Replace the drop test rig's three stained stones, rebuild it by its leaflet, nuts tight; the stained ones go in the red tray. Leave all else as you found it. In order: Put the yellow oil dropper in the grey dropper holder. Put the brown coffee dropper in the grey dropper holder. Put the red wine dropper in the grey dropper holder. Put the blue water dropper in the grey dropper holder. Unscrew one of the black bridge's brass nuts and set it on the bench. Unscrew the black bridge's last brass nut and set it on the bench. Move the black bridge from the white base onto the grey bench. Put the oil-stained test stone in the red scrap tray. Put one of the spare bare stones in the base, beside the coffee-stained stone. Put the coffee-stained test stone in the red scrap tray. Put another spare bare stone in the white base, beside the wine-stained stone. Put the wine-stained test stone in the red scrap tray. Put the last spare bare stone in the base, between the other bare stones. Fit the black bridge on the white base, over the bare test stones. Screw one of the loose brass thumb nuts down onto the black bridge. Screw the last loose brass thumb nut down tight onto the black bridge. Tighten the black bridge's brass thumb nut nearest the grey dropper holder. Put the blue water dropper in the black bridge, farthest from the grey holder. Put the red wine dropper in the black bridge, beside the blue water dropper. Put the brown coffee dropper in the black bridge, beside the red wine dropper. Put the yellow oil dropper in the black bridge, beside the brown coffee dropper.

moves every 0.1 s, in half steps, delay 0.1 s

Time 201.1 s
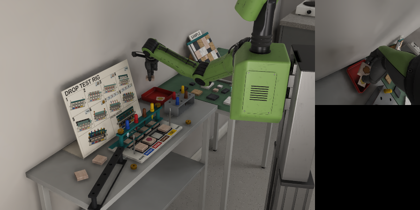C528 R491712714500600500508500600039t514520624i523574625m506574625r490543556e554684658

hold
hold
hold
hold
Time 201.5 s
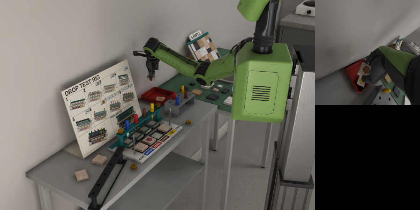C528 R492711714500600500508500600039t514520624i523574625m506574625r490543556e554684658

hold
hold
hold
hold
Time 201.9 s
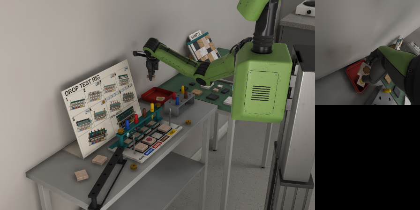C528 R492711714500600500508500600039t514520624i523574625m506574625r490543556e554684658

R499526510502496500500
R501556520502494500500
R500578528502490500500
R498582530504488500500
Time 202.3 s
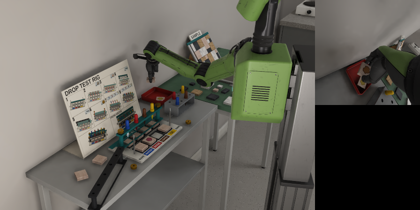C528 R492716716500600501506499600039t514520624i523574625m506574625r490543556e555685657

R499576526504486500500
R501560520504488502500
R501532512504492502500
hold
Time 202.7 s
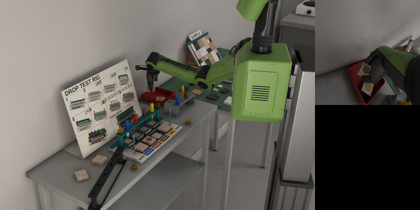C528 R492732722500600503497497600039t514520624i523574625m506574625r490543556e556688656

Rt503517496
hold
hold
R502514500500496500500
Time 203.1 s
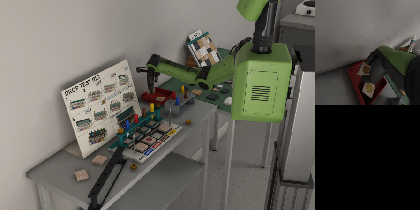C528 R492733722499600504496496600039t515520624i523574625m506574625r490543556e557688656

R504528498502494500500
R502534496502492500500
R498528498500492500500
R496526498500492500500
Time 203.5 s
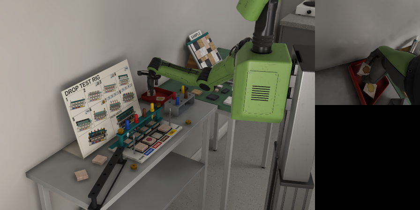C528 R492738722499600505492495600039t515520624i523574625m506574625r490543556e558690655

R496522500500494500500
R500520500500496500500
R500512500
hold
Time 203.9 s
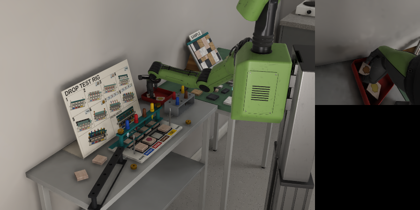C528 R492742722499600505488495599039t515520624i523574625m506574625r490543556e557691654

R500502500
hold
Rt501516497m500493499
Rt500512498i500493499m500495499
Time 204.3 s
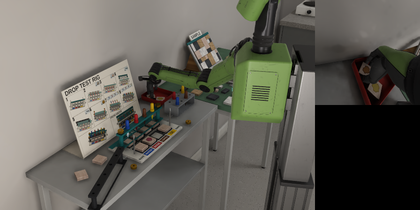C528 R492744722499600504488496599039t515520624i523574625m506574625r490543556e557691654

Rt500504500i500498500m500498500
Rt500499500i500501500m500501500
Rt500498500i500502500m500502500
Ri500502500
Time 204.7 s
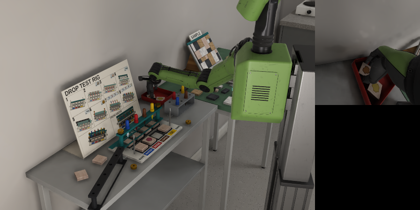C528 R492744722499600504488496599041t515519624i524575626m506575625r490543556e557691654

hold
hold
hold
R500466498500506500500t501494500i500506500m500506500r500499503
R500428498500514500500r500498506
